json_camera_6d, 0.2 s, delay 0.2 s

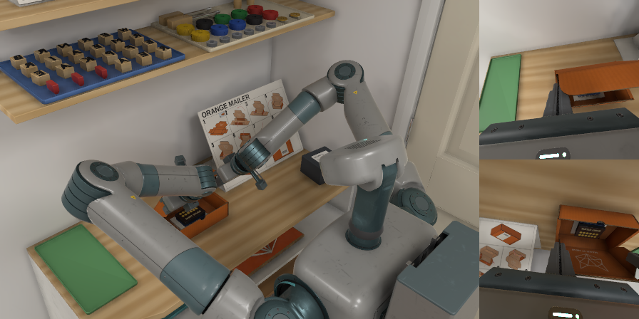R -73 78 1519, -44 36 82, -74 37 -56, 2. L -215 150 1408, -45 37 81, 73 -38 57, 2. Base. Camera 1055, 2 -82 -57
{"right": {"position": [-0.073, 0.078, 1.519], "rotation": [0.507, 0.855, -0.106, -0.740, 0.369, -0.562], "gripper": 0.002}, "left": {"position": [-0.215, 0.150, 1.408], "rotation": [-0.522, -0.848, 0.095, 0.725, -0.383, 0.572], "gripper": 0.002}, "base": [0.000, 0.000, 0.000]}

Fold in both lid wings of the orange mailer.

{"right": {"position": [-0.065, 0.103, 1.524], "rotation": [0.378, 0.922, 0.086, -0.745, 0.358, -0.563], "gripper": 0.000}, "left": {"position": [-0.206, 0.175, 1.413], "rotation": [-0.406, -0.907, -0.108, 0.728, -0.393, 0.562], "gripper": 0.012}, "base": [0.000, 0.000, 0.000]}
